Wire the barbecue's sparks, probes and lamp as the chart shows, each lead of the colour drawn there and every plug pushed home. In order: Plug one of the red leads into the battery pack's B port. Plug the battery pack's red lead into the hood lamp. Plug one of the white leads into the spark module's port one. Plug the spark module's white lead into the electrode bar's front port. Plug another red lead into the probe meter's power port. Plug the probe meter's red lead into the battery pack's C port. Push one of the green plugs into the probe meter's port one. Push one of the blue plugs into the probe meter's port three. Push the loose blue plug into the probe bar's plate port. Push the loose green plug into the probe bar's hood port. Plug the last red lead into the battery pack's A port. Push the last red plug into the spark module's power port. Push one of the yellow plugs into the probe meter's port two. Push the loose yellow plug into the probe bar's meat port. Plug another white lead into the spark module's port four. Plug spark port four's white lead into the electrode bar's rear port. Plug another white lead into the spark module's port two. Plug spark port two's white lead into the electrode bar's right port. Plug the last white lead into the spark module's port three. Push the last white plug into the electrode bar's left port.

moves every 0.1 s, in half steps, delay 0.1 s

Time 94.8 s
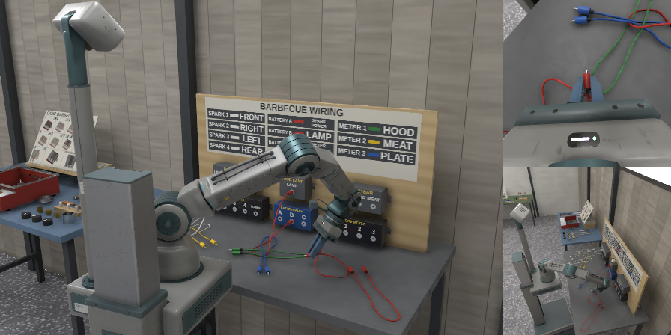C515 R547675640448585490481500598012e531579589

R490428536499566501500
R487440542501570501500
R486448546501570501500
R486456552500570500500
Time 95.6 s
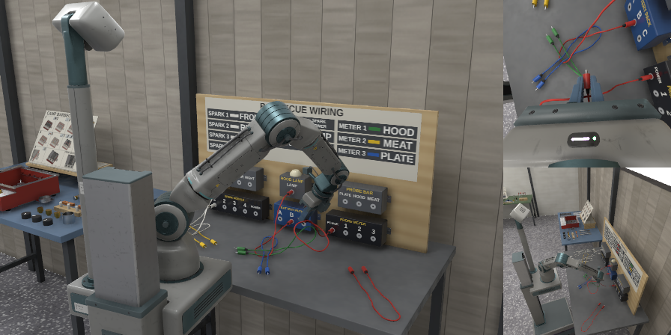C515 R542654661464585539573500568012e517556582

R481508567499570501500
R482520563500570500500
R484532556500570500500
R486544549499570499500
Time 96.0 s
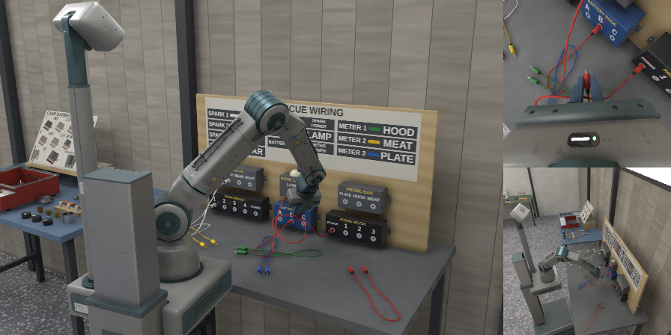C515 R538657675487585552597501523012e510549588

R487552545499570499500
R489560541500572500500
R492564541500570500500
R505560553499558499500
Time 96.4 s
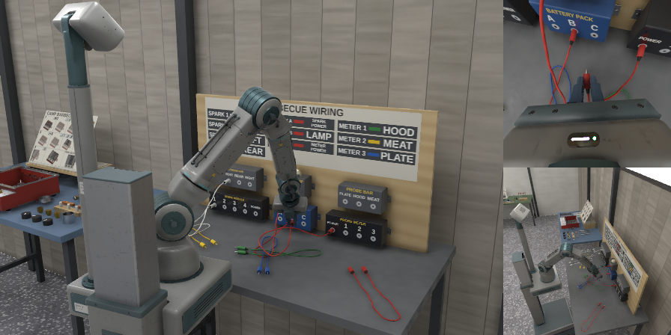C515 R536668684515585551596501471012e506548602

R521550566497544500500
R528534562497526500500
R525516550
R519506532
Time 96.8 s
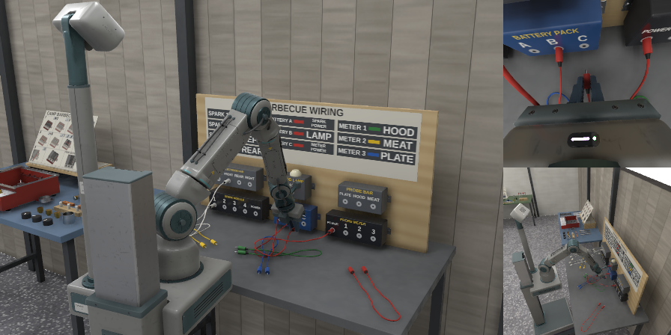C515 R540677697528585544584500446012e499554624

R514502520
R508502512501500499500
R504502507
hold
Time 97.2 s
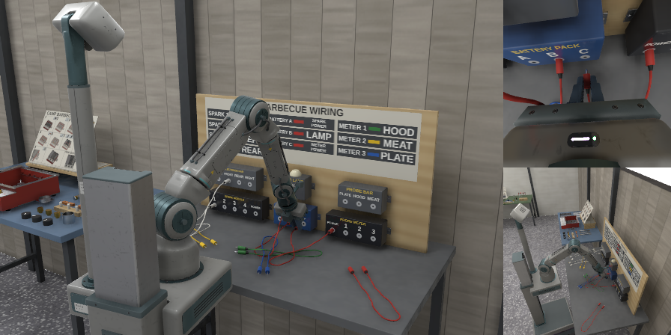C515 R542678701529585545584500446012e498557629

hold
hold
hold
hold
R504498507
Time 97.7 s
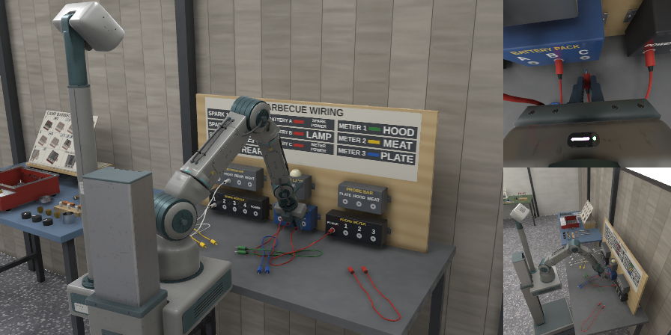C515 R542678701529585545584500446012e498557629

R508498514500498500500
R509500519
R511502517
R511500517
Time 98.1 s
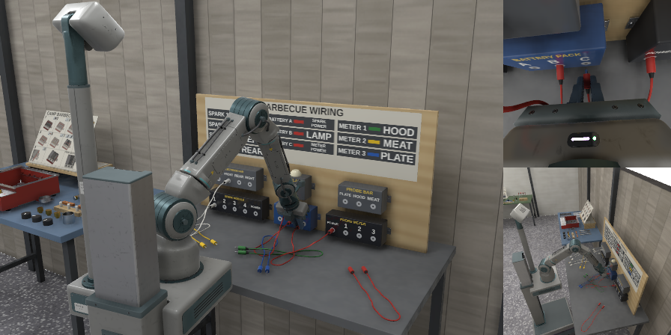C515 R544677704528585545585500447012e498558631

R511500514
R509500516
R508500517
R511500520
